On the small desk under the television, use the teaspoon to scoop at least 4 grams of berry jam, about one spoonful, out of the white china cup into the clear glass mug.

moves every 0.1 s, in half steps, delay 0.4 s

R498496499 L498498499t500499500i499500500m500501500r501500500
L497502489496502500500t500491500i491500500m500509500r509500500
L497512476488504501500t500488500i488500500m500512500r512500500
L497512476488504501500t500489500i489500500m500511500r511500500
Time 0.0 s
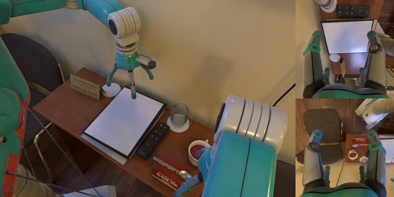C549 R526616289500600499480501598126t500427623i572500623m500572623r428500623e490565227 L479636387501600500521500402126t500573623i573500623m500427623r427500623e431585441

Lt500492500i489500500m500511500r511500500
R497498501 L497498496t500494500i489500500m500511500r511500500
Lt500495500i489500500m500511500r511500500
Lt500495500i489500500m500511500r511500500
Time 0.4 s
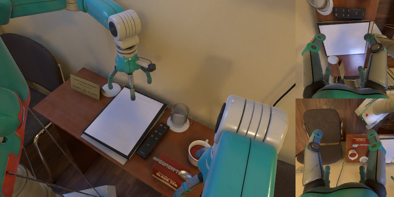C549 R526616289499600499480501598126t500427623i572500623m500572623r428500623e490565227 L479638384500600495520495402113t500563623i563500624m500437624r437500624e431587441

Lt500494500i489500500m500511500r511500500
Lt500492500i489500500m500511500r511500500
L496496500t500492500i488500500m500512500r512500500
Lt500491500i488500500m500512500r512500500
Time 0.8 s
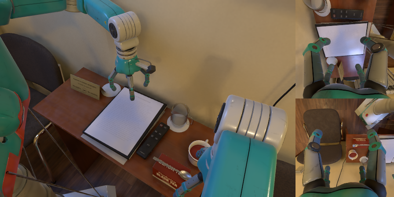C549 R526616289500600499480501598126t500427623i572500623m500572623r428500623e490565227 L479638383500600494519494402091t500555624i550500623m500450623r450500623e431588441

L498496499t500492500i488500500m500512500r512500500
Lt500489500i487500500m500513500r513500500
Lt500488500i494500500m500506500r506500500
Lt500487500i494500500m500506500r506500500
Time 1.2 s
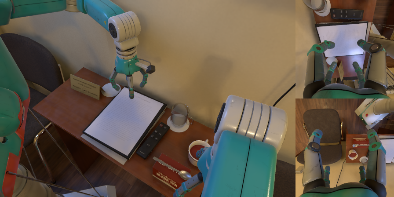C549 R526616289499600499480501598126t500427623i572500623m500572623r428500623e490565227 L479638383500600494519494402072t500547624i538500624m500462624r462500624e431588441

L497498496497500501500t500487499i496500499m500504499r504500499
L497502489495502502500t500493497i486500495m500514495r514500495
L497510480490504502500t500497500i498500500m500502500r502500500e501504498
L494516468484504501500t500494498i491500497m500509497r509500497e502506496
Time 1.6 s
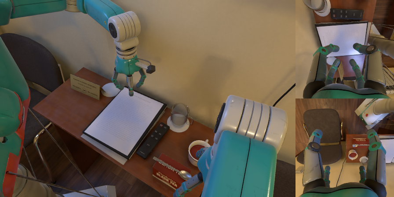C549 R526616289499600499480501598126t500427623i572500623m500572623r428500623e490565227 L479638383500600494519494402047t500534624i527500624m500473624r473500624e431588441

L494520456479504500500t500484493i482500490m500518490r518500490e500510496
L491524443472506501500t500499500i501500500m500499500r499500500e502514492
L492526434468506501500t500504502i508500503m500492503r492500503e502516492
L491526427463504501500e500522491
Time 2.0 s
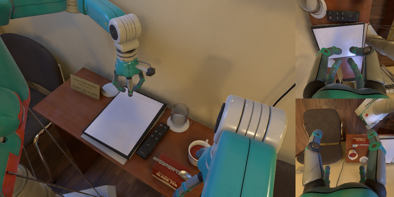C549 R526616289499600499480501598126t500427623i572500623m500572623r428500623e490565227 L478640378499599486517487402030t500524622i519500622m500481622r481500622e431589440

L490526420459502501500i508500503m500492503r492500503e501522489
L491524418455500499500t500501501e501522489
L494520418454496498500e499524488
L497516419454490496500e499528486
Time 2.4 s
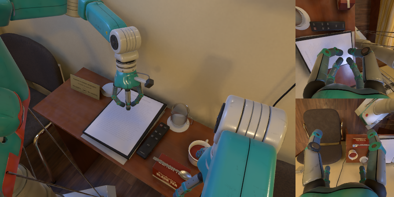C549 R526616289499600499480501598126t500427623i572500623m500572623r428500623e490565227 L477646366498594467513468406025t500521622i517500621m500483621r483500621e432591439

L502516424455486495500e499528486
L506514429455482495500e499528486
L514514439458476494500e497528485
L517514450464472492500e495530484
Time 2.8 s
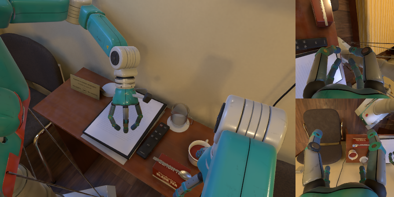C549 R526616289499600499480501598126t500427623i572500623m500572623r428500623e490565227 L477651347499579438514439422032t500523623i522500623m500478623r478500623e432596436

L521518464469468490500e495528484
L525522475473464490500e497526485
L527526487478462491500e495526484
L526528498482462491500e495526484
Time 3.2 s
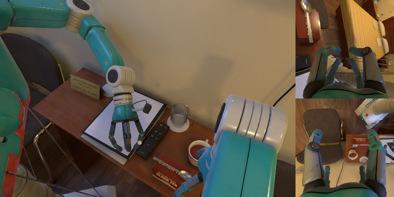C549 R526616289499600499480501598126t500427623i572500623m500572623r428500623e490565227 L480654332513555418520417448032t500523623i522500623m500478623r478500623e432602433

R498496499 L525532509489460490500e494522486
L519530515493462492500e496520486
L519534524499464493500e496518486
L514534525501468494500e496518486
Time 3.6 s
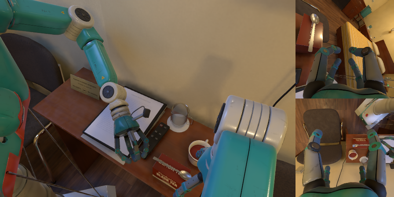C549 R526616289499600499480501598126t500427623i572500623m500572623r428500623e490565227 L486659328539538416525408470032t500523623i522500623m500478623r478500623e431608429

L509530525504470493500e495516488
L505526525506474494500e497514489
L502520522505480496500e498510492
L501516519504484497500e498508495
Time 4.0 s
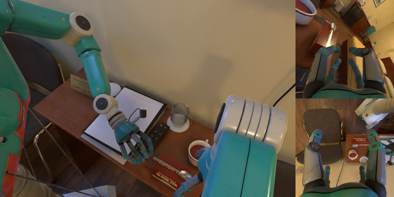C549 R526616289499600499480501598126t500427623i572500623m500572623r428500623e490565227 L491667332563531429526405481032t500523623i522500623m500478623r478500623e430612426

L500510513503488499500e498506495
L499504506503494499500e499504497
Le499502497
hold
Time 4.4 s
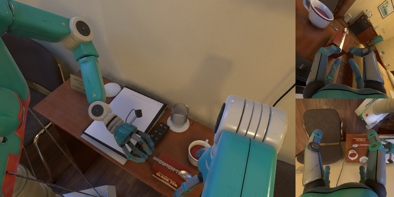C549 R526616289499600499480501598126t500427623i572500623m500572623r428500623e490565227 L493673338575531442525405482032t500523623i522500623m500478623r478500623e429615424

hold
hold
L507498495498498499500
L516500491
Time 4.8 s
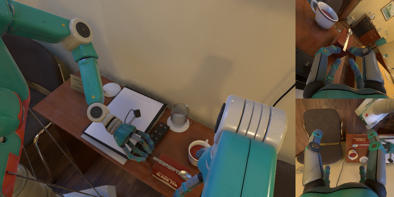C549 R526616289499600499480501598126t500427623i572500623m500572623r428500623e490565227 L493674339578531445526405482032t500523623i522500623m500478623r478500623e429616423

L517500489500498500500
L516500491
L515500490
L514500491
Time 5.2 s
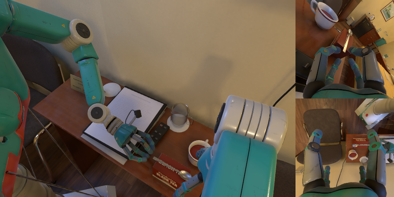C549 R526616289499600499480501598126t500427623i572500623m500572623r428500623e490565227 L494674338578531446525405483032t500523623i522500623m500478623r478500623e429616423

L510500489
L507500490
L505498496
hold
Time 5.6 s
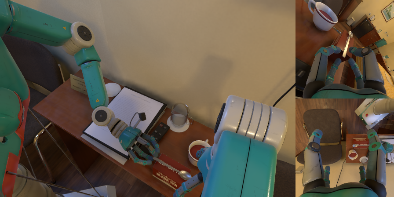C549 R526616289499600499480501598126t500427623i572500623m500572623r428500623e490565227 L498675336579531446526405483032t500523623i522500623m500478623r478500623e431617420

hold
hold
Lt500495500i496500500m500504500r504500500
hold
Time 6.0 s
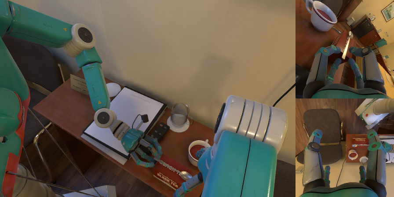C549 R526616289499600499480501598126t500427623i572500623m500572623r428500623e490565227 L500675335578531446526405483032t500523623i522500623m500478623r478500623e432618418

Lt500495500i496500500m500504500r504500500
Lt500495500i496500500m500504500r504500500
Lt500495500i496500500m500504500r504500500
Lt500495500i496500500m500504500r504500500
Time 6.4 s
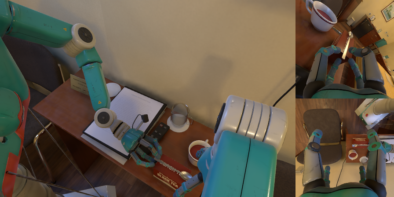C549 R526616289499600499480501598126t500427623i572500623m500572623r428500623e490565227 L500675335579531446526405483028t500521623i521500623m500479623r479500623e432618418

Lt500495500i495500500m500505500r505500500
L498498499t500495500i495500500m500505500r505500500
Lt500495500i495500500m500505500r505500500
Lt500495500i495500500m500505500r505500500
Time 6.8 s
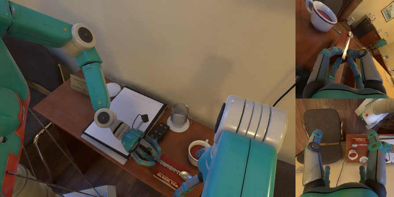C549 R526616289499600499480501598126t500427623i572500623m500572623r428500623e490565227 L500675335579531446526405483018t500514623i517500623m500483623r483500623e432618418

Lt500495500i495500500m500505500r505500500
Lt500495500i495500500m500505500r505500500
Li500500499r500500499
Lt500492494i487500492m500512492r513500492
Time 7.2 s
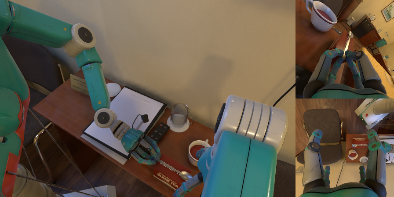C549 R526616289499600499480501598126t500427623i572500623m500572623r428500623e490565227 L500675335579531446526405483007t500509623i512500623m500488623r488500623e432618418

Lt500481485i471500478m500528478r529500478
Lt500472474i461500462m500537461r539500462
Lt500472473i461500459m500537460r539500459
Lt500473475i461500460m500536461
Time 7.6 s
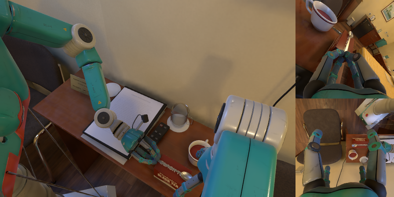C549 R526616289499600499480501598126t500427623i572500623m500572623r428500623e490565227 L500675335579531446526405483001t500505624i510500624m500491624r489500624e432618418

Lt500474476
L497490501t500475478r538500461
L497478501
L500466500
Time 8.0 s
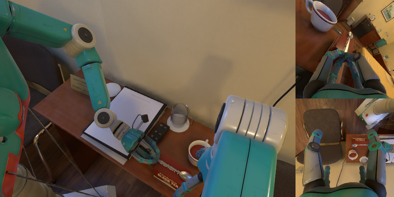C549 R526616289499600499480501598126t500427623i572500623m500572623r428500623e490565227 L500675335579531446526405483000t500502621i508500622m500493622r492500622e432618417

L500460500
L498452499
L497446501
L504442502504494505500t500478481i468500468m500537462r536500464
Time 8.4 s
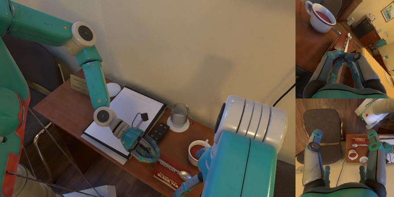C549 R526616289499600499480501598126t500427623i572500623m500572623r428500623e490565227 L500673335579531446526405483000t500502621i508500622m500493622r492500622e432617418

L510446507511486513500t500483487i473500477m500532472r531500473e547434500
L518452509517480523500m500532471r532500472
L523464512520474531500t500481485i471500474m500534468r533500470
L527468512518472534500t500479482i468500469m500537462r536500465
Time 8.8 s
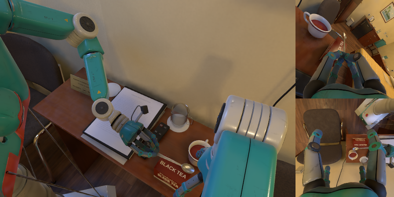C549 R526616289499600499480501598126t500427623i572500623m500572623r428500623e490565227 L500663335579532447526405483000t500501620i505500621m500493622r492500622e435610422

L529472513517470536500t500477480i466499465m500539458r538500460
L535476514514470537500i466499465m500539457
L540478514513472536500i466499465
L543480516510472537500i466499465r538500459
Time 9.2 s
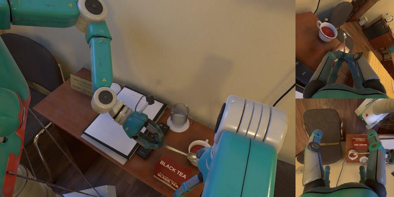C549 R526616289499600499480501598126t500427623i572500623m500572623r428500623e490565227 L504654338578551465546414478000t500501620i505500621m500492622r492500622e447594420

L543484516508472536500
L535488512506478528500
L516494504501490514500
Li466499466r538500458
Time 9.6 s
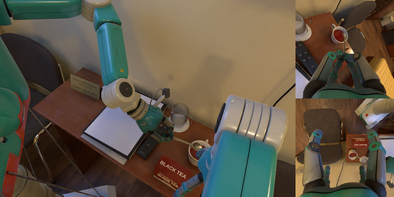C549 R526616289500600499480501598126t500427623i572500623m500572623r428500623e490565227 L514649342564576489574435485000t500501620i505500621m500492622r492500622e457576409

hold
L496496500t500478481i466499466m499539457
Li466499466m499539457r539499457
Li466498466m499539457r539499457
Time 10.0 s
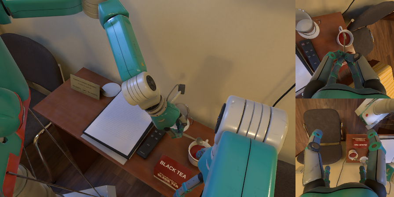C549 R526616289499600499480501598126t500427623i572500623m500572623r428500623e490565227 L518648344555584496583445491000t500501620i505500621m500492622r492500622e459572404

L498502504492500502500i466498466r539499456
L499508506478500507500t499478482i467498467m499539457r539499456
L502514508471500512500t499478482i467498467m499539457r539499456
L505518507469500515500t499478482i467498467m499539456r539499455
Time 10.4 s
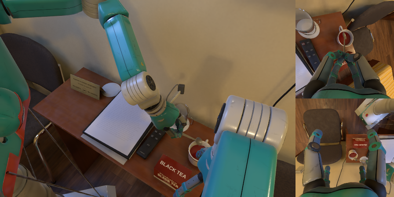C549 R526616289499600499480501598126t500427623i572500623m500572623r428500623e490565227 L518648344555584496583445491000t500501620i505500621m500493622r492500622e459572404

L510522503475500516500i467498467m499539456r539499455
L513526500487500516500t499479482i467498467m499539456r539499454
L514528496495500513500t499479482i467498467m499539456r539499454
L511530497499500511500t499479483i467498468m499539456r539499454
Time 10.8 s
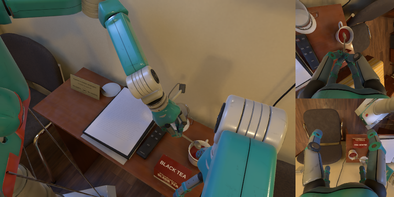C549 R526616289499600499480501598126t500427623i572500623m500572623r428500623e490565227 L519651345549585482587450499000t500501620i505500621m500492622r492500622e457575409

L508528498t499479483i467498468m499539456r539499454
L508526498t499479483i467498468m499539456r539499453
L507524499499500497500t499479483i467498468m499539456r539499453
L505520498499500493500t499479483i467498468m499539455r539499452
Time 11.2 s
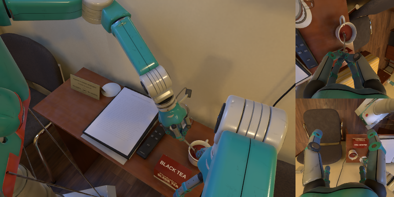C549 R526616289499600499480501598126t500427623i572500623m500572623r428500623e490565227 L521658345539588474592460504000t500501620i505500621m500492622r492500622e457579409

L500516500498500483500t499480483i467498468m499539455r539499452
L492514502496500473500t499480484i467497469m499539456r539499452
L482510504494500468500t499480484i467497469m499539456r539499452
L477504501493500462500t499480484i467497469m499539455r539499451
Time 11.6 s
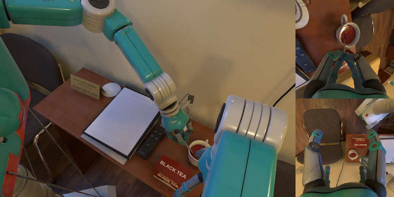C549 R526616289499600499480501598126t500427623i572500623m500572623r428500623e490565227 L524664345539588474592461504000t500501620i505500621m500493622r492500622e457584405

L473504499491500457500t499480484i467497469m499539455r540499451
L473506499489500451500t499480484i468497469m499539455r540499450e416622539
L474508502491500448500t499480485i468497469m499539455r540499450e390644523
L478508507491498448500t499480485i468497469m499539455r540499450e377640501
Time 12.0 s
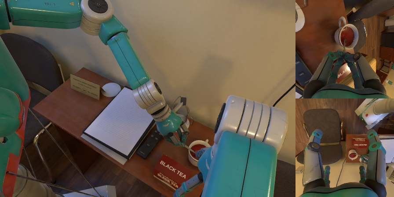C549 R526616289499600499480501598126t500427623i572500623m500572623r428500623e490565227 L522667345556578472582443505000t500501620i505500621m500492622r492500622e454589409

L482506504490500450500t499480485i468497469m499539455r540499449e373630476
L483504502492500451500t499479483i467497467m499540452r538500460e366622445
L481500506495498459500t499479483i467497467m499539452e382594437
L480486508498498474500t499479483i467497467m499539453e418554459
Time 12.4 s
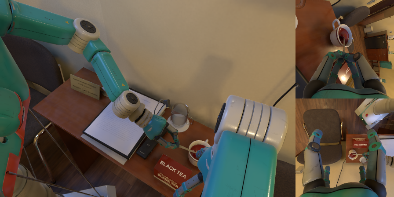C549 R526616289499600499480501598126t500427623i572500623m500572623r428500623e490565227 L517668345579552467557419510000t500501621i505500621m500493622r493500622e437613417

L486478506499498486500t499480483i467497468m499539454e457524482
L494484503499500493500t499480483i467497468m499539454e481510492
L498494499t499480484i467497468m499539454e494504494
Lt499480484i467497468m499539454e499502497
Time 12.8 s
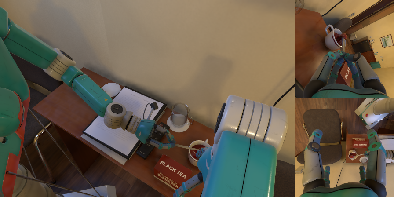C549 R526616289499600499480501598126t500427623i572500623m500572623r428500623e490565227 L513669346591524466530406514000t500501621i505500621m500493622r493500622e411637409

Lt499480484i467497468m499539453
Lt499480484i467497468m499539453
Lt499480484i467496468m499539453
Lt499480484i467496468m499539453
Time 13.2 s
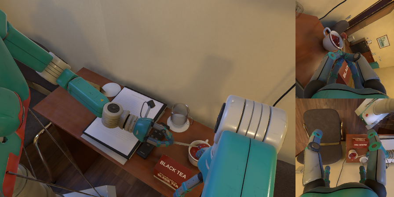C549 R526616289499600499480501598126t500427623i572500623m500572623r428500623e490565227 L512666346592520466526404514000t500501621i505500621m500493622r493500622e406640406

Lt499480484i468496468m499539453
Lt499480484i468496468m499539453r539501457
Lt499481485i468496469m499539454
Lt499481485i468496469m499539454
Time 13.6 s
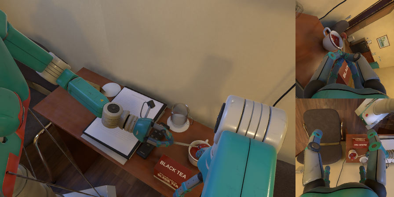C549 R526616289499600499480501598126t500427623i572500623m500572623r428500623e490565227 L512666346592520466526404514000t500501621i505500621m500493622r492500622e406640406

Lt499481485i468496469m499539453r539500456
L496496503t499481485i468496469m499539453
L490488519500498500500t499481485i468496469m499539453
L482482538501496503500t499481485i468496469m499539453r539500455
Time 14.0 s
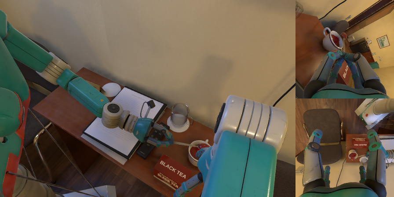C549 R526616289499600499480501598126t500427623i572500623m500572623r428500623e490565227 L512666346592520466526404514000t500501621i505500621m500493622r492500622e406640406

L477478551501494507500t499481486i468496470m499539454
L474476558502492510500t499482486i468495470m499539453
L471476564502488510500t499482486i468495470m499539453r539500454
L469480563502484510500t499482486i468495470m498539453
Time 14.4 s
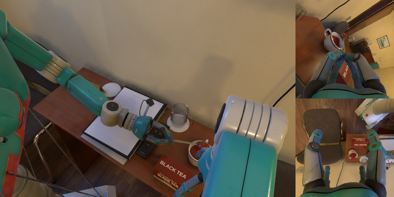C549 R526616289499600499480501598126t500427623i572500623m500572623r428500623e490565227 L511665349592520467526405514000t500501621i505500621m500493622r492500622e405639408

L471484559502480510500t499482486i468495470m498539453
L474484554501478512500t499482486i468495470m498539453r539500453
L478482550499478511500t499482487i468495471m498539454
L482480547497478514500t499482487i469495471m498539453
